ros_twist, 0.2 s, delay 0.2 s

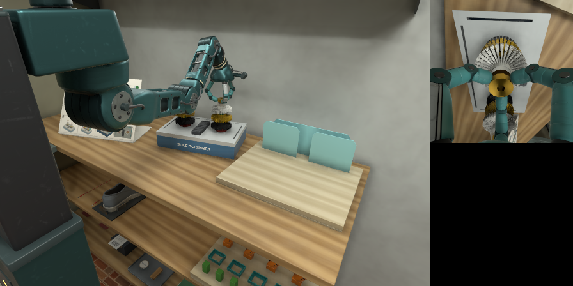R 692 106 1009, 0 0 -100, -98 22 0, 31, tips 0 -23 136, 20 12 136, -22 12 136. Base. Camera -215 -488 1366, 73 51 -45, 57 -82 0

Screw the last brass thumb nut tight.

twist: {linear: {x: 0.000, y: 0.000, z: 0.000}, angular: {x: 0.00, y: 0.00, z: -1.34}}
gripper: {position: 0.014}
thumb: {thumb_x: 0.000, thumb_y: 0.000, thumb_z: 0.000}
index: {index_x: -0.006, index_y: -0.002, index_z: -0.004}
middle: {middle_x: 0.005, middle_y: -0.001, middle_z: -0.003}
cmd_vel: {linear: {x: 0.000, y: 0.000}, angular: {z: 0.00}}
